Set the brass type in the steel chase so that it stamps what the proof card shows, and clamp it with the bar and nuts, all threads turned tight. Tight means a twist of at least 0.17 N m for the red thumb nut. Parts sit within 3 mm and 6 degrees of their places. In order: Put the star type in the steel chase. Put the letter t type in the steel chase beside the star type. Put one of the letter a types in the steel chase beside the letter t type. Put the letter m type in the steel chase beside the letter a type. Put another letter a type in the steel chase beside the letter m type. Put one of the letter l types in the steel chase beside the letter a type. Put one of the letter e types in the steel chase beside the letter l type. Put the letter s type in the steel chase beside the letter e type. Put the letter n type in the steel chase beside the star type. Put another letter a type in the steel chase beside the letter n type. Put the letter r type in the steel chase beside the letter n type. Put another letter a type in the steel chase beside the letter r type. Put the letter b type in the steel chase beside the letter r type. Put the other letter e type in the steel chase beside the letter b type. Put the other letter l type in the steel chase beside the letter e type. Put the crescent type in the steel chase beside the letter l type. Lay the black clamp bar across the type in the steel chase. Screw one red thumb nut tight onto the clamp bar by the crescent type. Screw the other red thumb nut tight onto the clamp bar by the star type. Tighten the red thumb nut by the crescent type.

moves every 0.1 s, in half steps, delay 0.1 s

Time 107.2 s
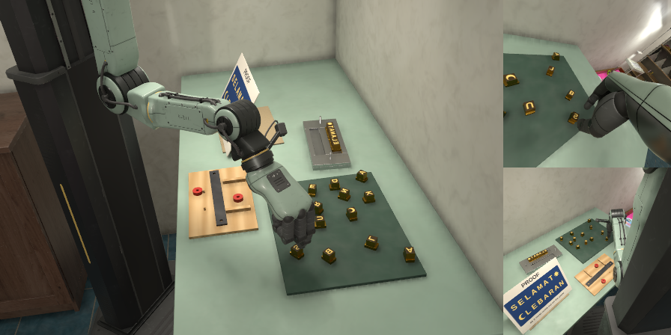C535 R512672437501600501562500422014t519533649i520579650m508552589r486548579e421617511

R500500500500502500500
hold
hold
R504510504
R511518507
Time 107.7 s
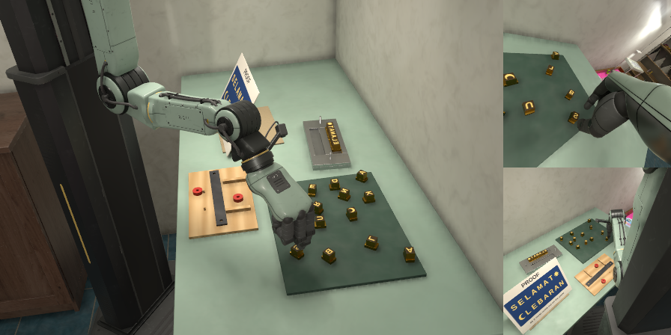C535 R512672437501600500562500421014t519533649i520579650m508552589r486548579e421617511

R511524507
R507526505
R502522502
R500518500t500502500i500498500
R500512500t500505500i500495500
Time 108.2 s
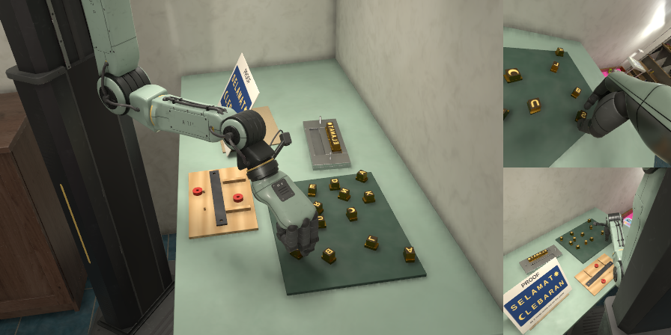C535 R514678439500600500562500421014t519533649i520579650m508552589r486548579e422617510

R500508500t500509500i501492500
Rt500504500i501495500
Rt500499500i501495500
Rt500503499i500497499
Rt501507498i501493498m500500498r500501497
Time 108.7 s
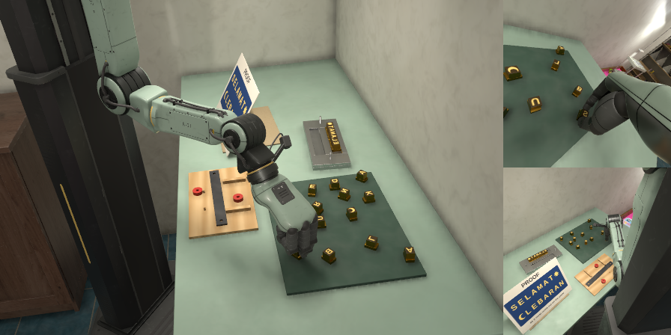C535 R514680439501600500562500421006t519537649i521573651m508552589r486548579e422617510

Rt501512497i501491497m500500496r500500496
hold
R500496500i501491497m500500496r500500497
R500484500m500500496r500500497
R502470502500498500500m500500496r500500497
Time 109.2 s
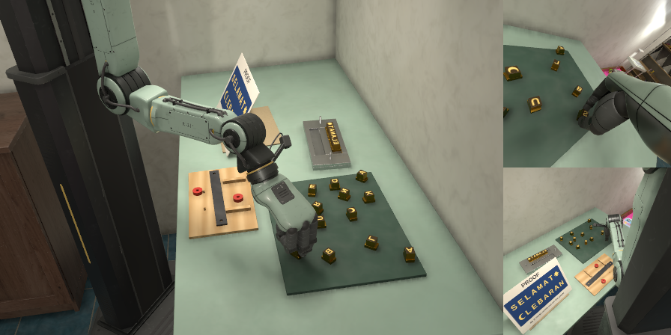C535 R514679439501600501562500421004t519539649i521572650m508552584r486549575e422617510

R507456509500496500500m500500496r500501497
R514448521500494500500m500500496r500501497
R533456547498486500500
R552472575498480498500m500501497r500501497
R559486591500476498500
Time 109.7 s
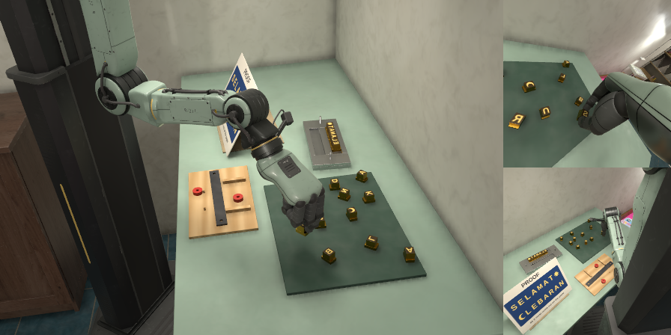C535 R519668447501600499568499427004t519539649i521572650m508552578r486549570e421617510

R558494595500474498500
R554498597500472496500m500501499r500502499
R552500599500472496500
R548500602500472496500
R544500602502472496500
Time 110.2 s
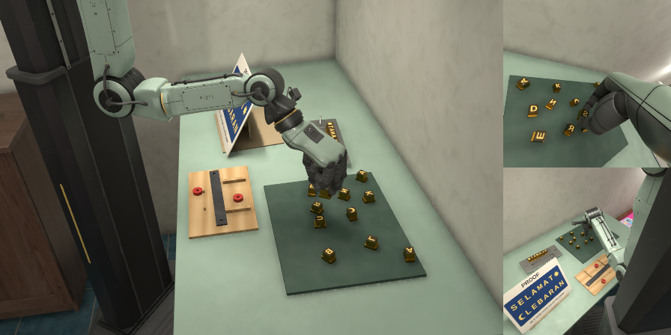C535 R534666474504600497584495446005t519539649i521572650m508554576r486552568e420617507

R541500604502472496500
R537500605502472496500
R533500607502472496500
R529500608502472496500
R525500604502472496500
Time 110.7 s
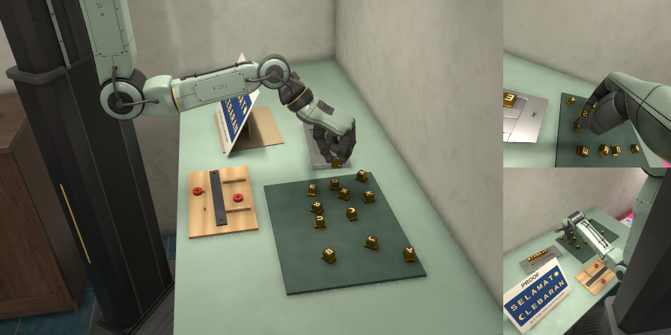C535 R543666503507600498595492469005t519539649i521572650m508554576r486552568e423617505

R520500600502474496500
R515504591502478498500
R510508579502480498500
R508514563502482498500
R505520548502488498500
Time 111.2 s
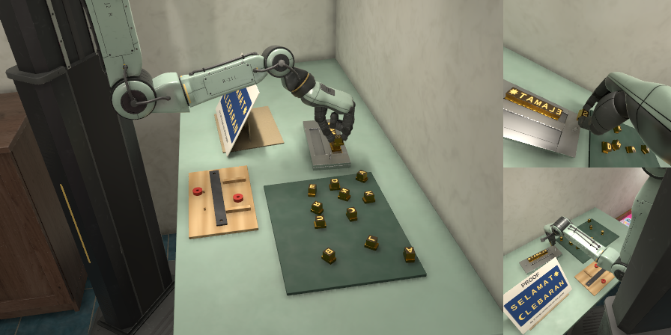C535 R547667528510599499599490490005t519539649i521572650m508554576r486552568e427617505

R503522528504494498500
R501520510502496500500
R500512502
hold
hold
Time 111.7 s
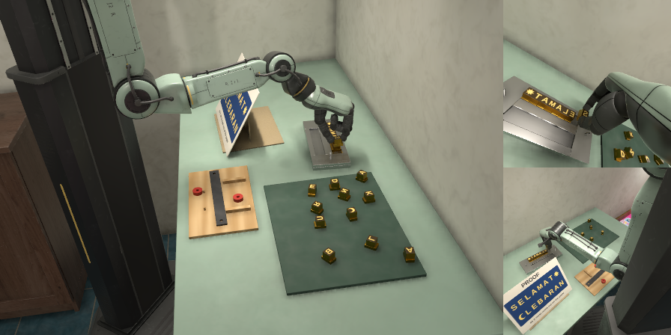C535 R548672533511599500599489495005t519539649i521572650m508554576r486552568e429617505

R500500498502500500500
R498504498504500500500
R498506496508500499500
R500510498510500499500
R500510498512498501500
R500510500
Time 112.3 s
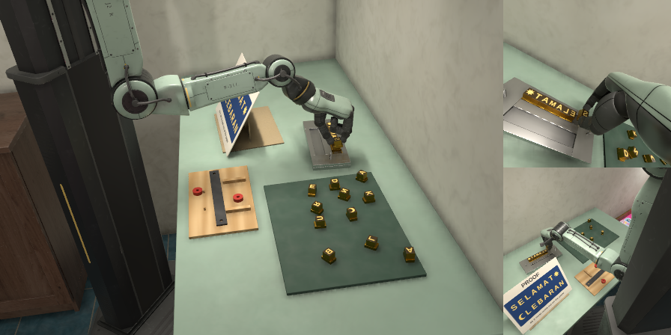C535 R548674533511599506599489494005t519539649i521572650m508554576r486552568e428617505

R500510502
R500510502
R500508502
R498508500
R496508500498500504500t502511497
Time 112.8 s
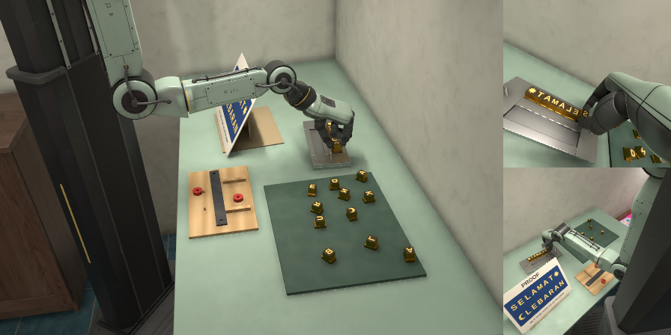C535 R548676533510599509599490495005t519539649i521572650m508554576r486552568e428617505

R500508502495502509500
R504506504491502513500
R504508502489500513500
R504506502491500509500
R502502502494500505500
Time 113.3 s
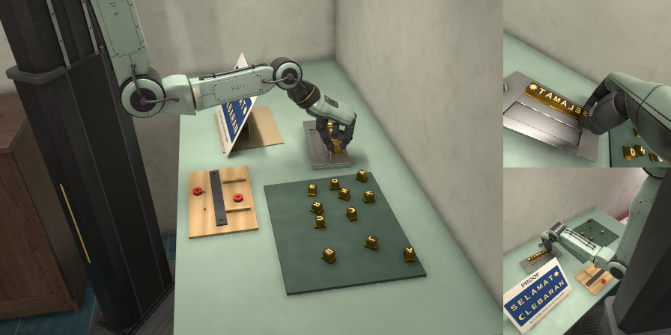C535 R548679534502600503600498495005t520540648i521573650m508554576r486552568e433617506

hold
hold
hold
Rt501508498i501492498
Rt500503499i500497499
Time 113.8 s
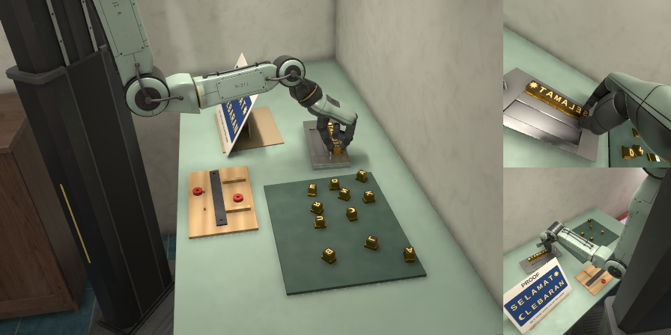C535 R548679534500600500600500495005t520540648i521573650m508554576r486552568e434617507

R500500500t500499500i500501500
hold
Rt500499500i500501500
Rt500499500
Rt500497500i499502500
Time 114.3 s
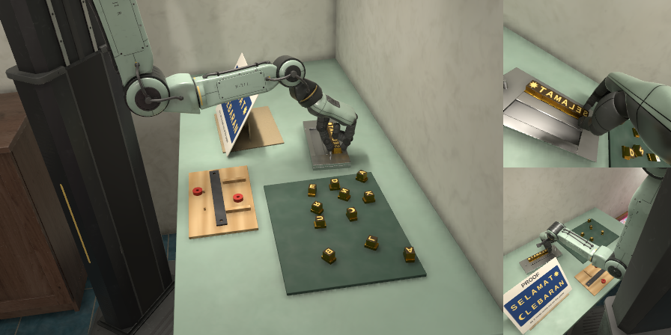C535 R548679534500600500600500495008t520538649i521574650m508554576r486552568e435617507

Rt500495500i499504500
Rt500497500m500500501r500499501
Rm500498504r500498505
Ri500501500m500496507r500497508
Rm500500506r500497508
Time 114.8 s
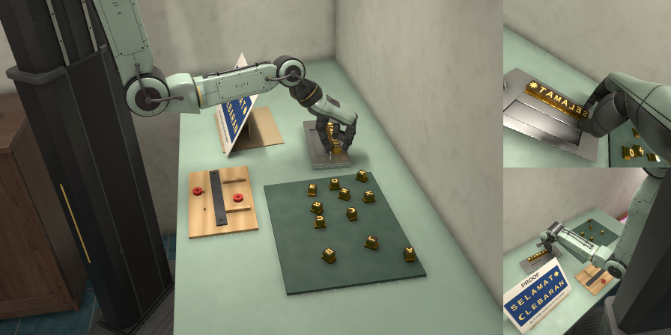C535 R548679534500600501600500495013t519534649i520579650m508554578r486551569e435617507

R500498500m500500504r500499506
R500488500m500500503r500500504
R500474498m500500503
R499460486500504500500t500499500
R497450470500510500500m500500503
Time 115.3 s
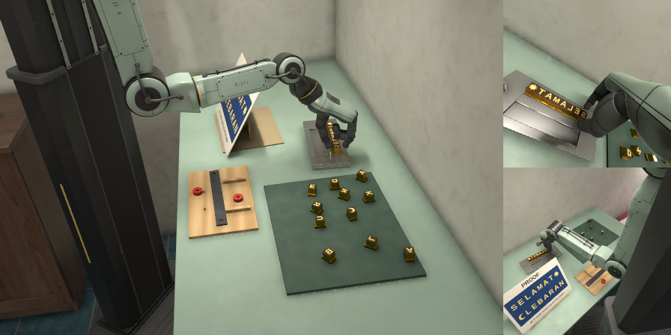C535 R548676534500600501600500495013t519534649i520579650m508552585r486549579e434617507

R494458442500522500500m499500503
R492470416500532500500
R490484401500536500500m500501502
R490492397498538502500
R490498397498538502500
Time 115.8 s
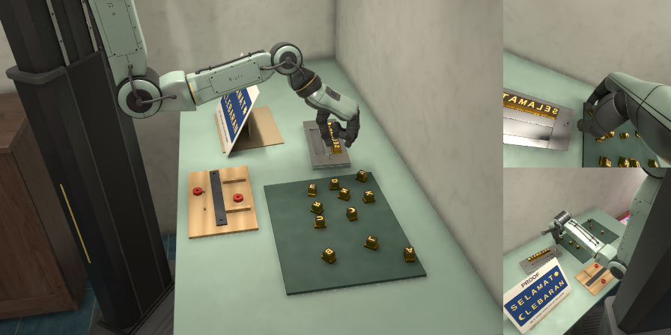C535 R546667516501600501596499472014t519533649i521579650m508552589r486549579e431617505

R492500402498538500500
R493504412498534500500
R492508422498528500500
R494512436498524500500
R495516452498518500500
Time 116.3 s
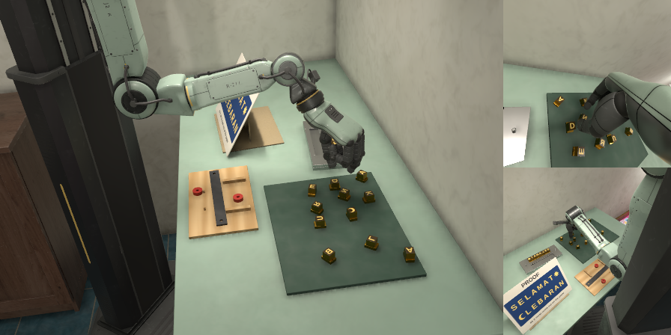C535 R544667490501600501582500443014t519533649i521579650m508553589r486549579e431617505

R499520472498512500500
R499520486
R500514496
R500504500498500500500
hold
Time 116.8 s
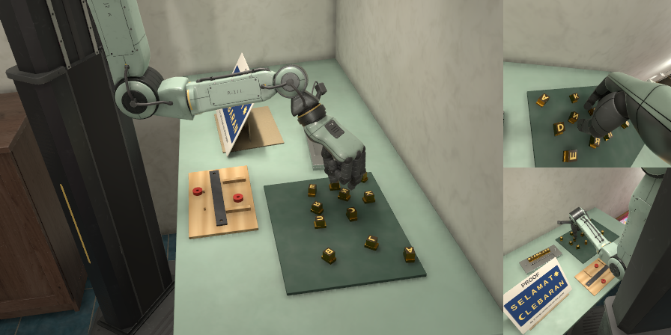C535 R544672483501600501576500436014t519533649i521579650m508553589r486549579e432617505

hold
R504510504
R507518507
R507524507
R505526506
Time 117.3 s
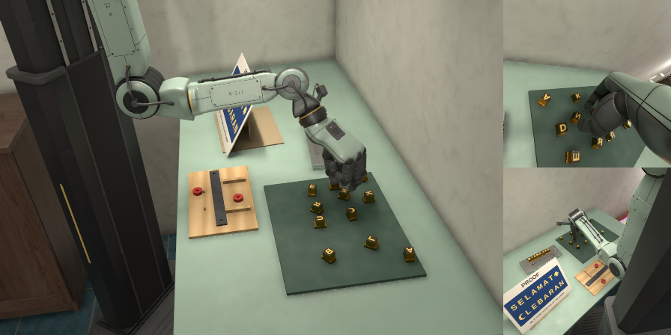C535 R545674484500600500576500436014t519533649i521579650m508553589r486549579e432617505

R502522504
R500516502t500501500i500497500
R502510500t500505500i500494500
R500508500t500508500i500494500
R500504500t500510500i501494500
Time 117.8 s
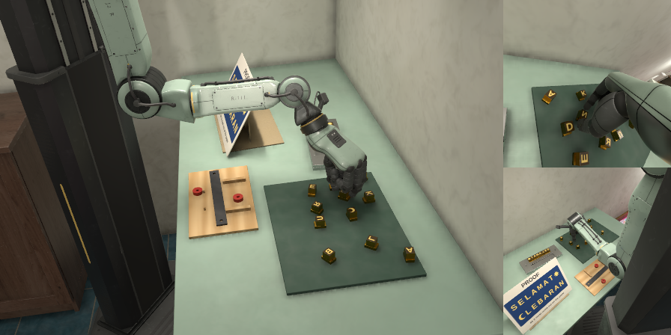C535 R545679485500600500576500436011t519534649i521577651m508553589r486549579e433617505

Rt500501500i501494500
Rt501501499i501495498m500500499
Rt501505498i501492497m500500497r500500497
Rt501510497i501491497m500499496
Rt501511497m500500496r500500496
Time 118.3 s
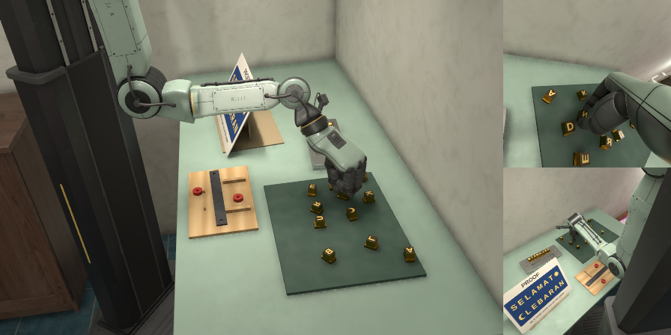C535 R545680485500600500576500436006t519537649i521571650m508553588r486549579e433617505

R500496500t501511497i501491497m500500496r500500497
R500484500i502490497m500500496r500500497
R500470502m500500496r500500497
R497454512500498500500m500500496r500501497
R495446531500492500500
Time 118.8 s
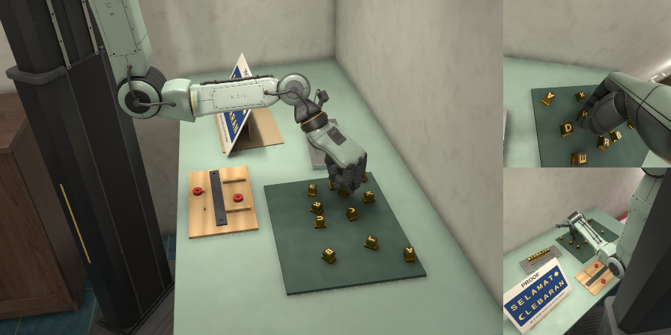C535 R545676485501600500576500435005t520538648i522571650m508553582r486549573e433617505

R492458565498484498500i501490497m500500496r500501497
R489474594498478498500
R489486608500474498500m500501497r500501497
R489494612500474496500
R487500614500474496500
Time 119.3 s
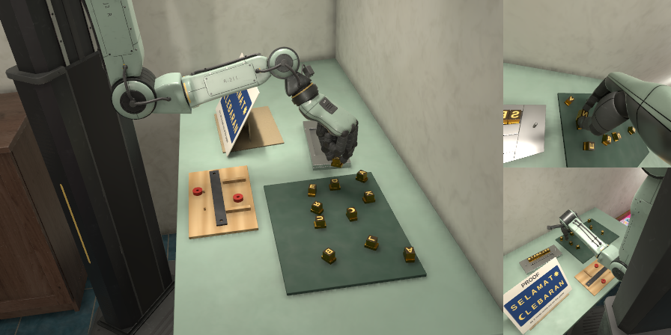C535 R543666504503600499586497448005t519538648i521571650m508553577r486550569e428617505

R487500614500472496500
R487500614500472496500
R487502614502472496500
R489502612502474498500
R489502606502474498500
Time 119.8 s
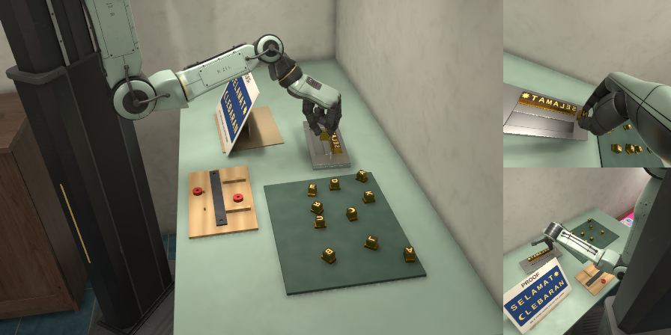C535 R539666535508600498596492472005t519538648i521571650m508554576r486551568e427617504

R490504596502476498500
R490508583502480498500
R493512567504484498500
R495518549504488498500
R499522528502492500500
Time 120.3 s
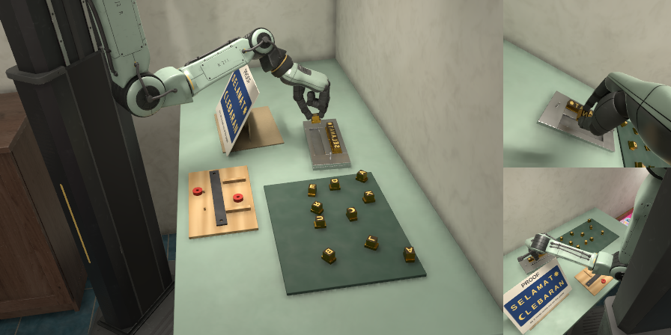C535 R536668560510599499599490491005t519538648i521571650m508554576r486551568e431617507

R499522512
R500514504
hold
hold
hold
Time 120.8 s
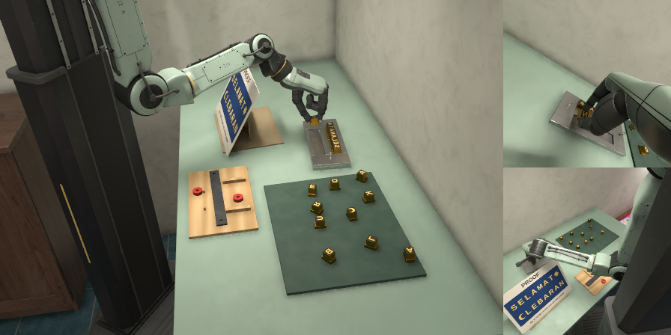C535 R535672564510599500599490495005t519538648i521571650m508554576r486551568e432617508

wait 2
R498504498
R498508498
R500510500
R500510500
R500510500
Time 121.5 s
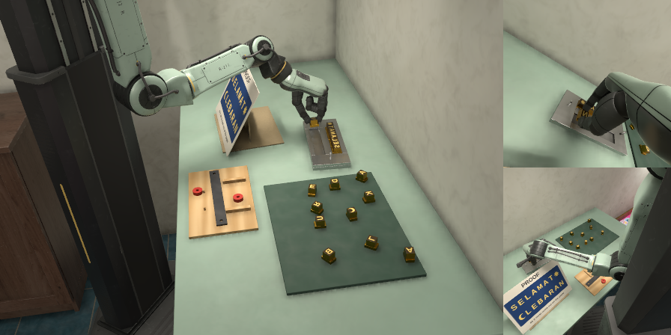C535 R535674564510599501599490495005t519538648i521571650m508554576r486551568e431617507

R500510500
R500508502
R498508502
R498508500
R498508500500500504500
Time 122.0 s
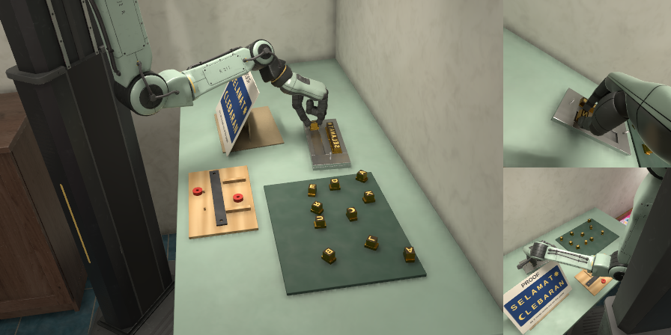C535 R535676564510599501599490495005t519538648i521571650m508554576r486551568e432617508

R500508500501500510500
R504508502499500514500
R504510504499500512500
R502510504499500508500
hold
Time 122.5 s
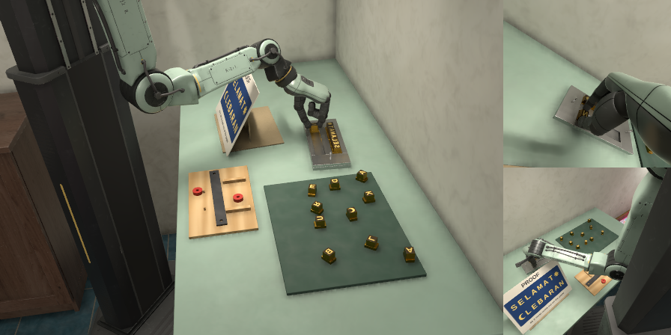C535 R535679564502600500600498495005t519539648i521572650m508554576r486551568e435617510

Rt502509498r500501499
hold
hold
Rt501505499i501495499
Rt500501500i500501500r500499501
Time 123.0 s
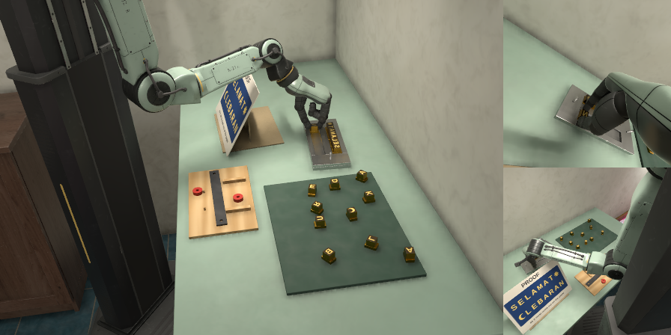C535 R536679565501600500600499495005t520539648i521572650m508554576r486552567e436617510

Rt500499500
Ri500501500
R500502502t500499500
Rt500499500i500501500
R500500500t500495500i499505500m500500501
Rt500495500i499506499m500500502r500498505
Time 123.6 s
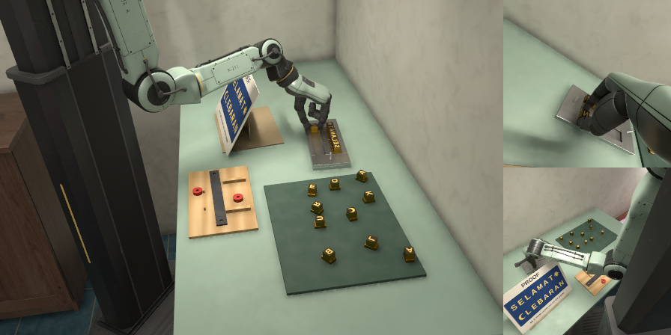C535 R535679565501600500600499495008t519537649i521574651m508554576r486551568e436617511

Rm500499508r500497507
Rt500499500m500499506r500498509
R500490500t501501500i500500501m500497506r500500507
R500476500t500501500i500499500m500498505
R503460494500492500500
